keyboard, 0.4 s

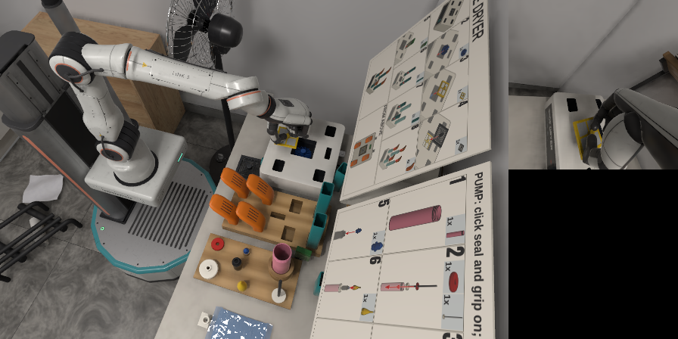R 76 894 625, 8 99 -14, 89 -1 46, 1, tips 24 47 155, 27 77 157, 9 62 95, -14 59 85, -31 57 77. Base. Camera 979, -4 87 50, 100 4 0

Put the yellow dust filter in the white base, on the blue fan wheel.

> d41 f20 s15 e1 x1 middle 0 0 -1
